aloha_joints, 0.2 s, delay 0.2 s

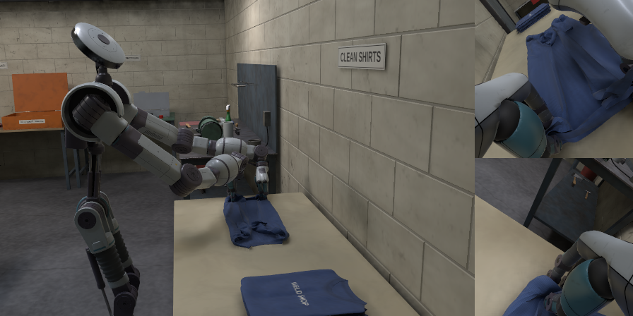R joints 53 -3 -60 64 57 -68 -40, 611 283 22, -1 -10 -100, 0 100 -10, 1, tips 22 46 152, 34 67 154, 6 68 154. L joints 59 29 -46 44 92 -79 -92, 769 282 21, 0 -4 -100, -1 100 -4, 0, tips 20 -48 151, 25 -70 154, 6 -67 152. Torso joints 568. Base. Camera 344 -2078 774, 12 97 -22, 99 -13 -3
[1.025, 0.502, -0.809, 0.762, 1.604, -1.381, -1.600, 0.00, 0.020, -0.048, 0.151, 0.025, -0.070, 0.154, 0.006, -0.067, 0.152, 0.921, -0.055, -1.053, 1.124, 0.997, -1.191, -0.690, 0.01, 0.022, 0.046, 0.152, 0.034, 0.067, 0.154, 0.006, 0.068, 0.154, 0.568, 0.000, 0.000, 0.000]

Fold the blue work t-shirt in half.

[1.026, 0.521, -0.816, 0.831, 1.593, -1.389, -1.547, 0.00, 0.026, -0.078, 0.138, 0.029, -0.047, 0.144, 0.007, -0.060, 0.149, 0.949, -0.005, -1.096, 1.186, 1.061, -1.169, -0.658, 0.00, 0.026, 0.079, 0.138, 0.029, 0.046, 0.144, 0.007, 0.057, 0.149, 0.568, 0.000, 0.000, 0.000]
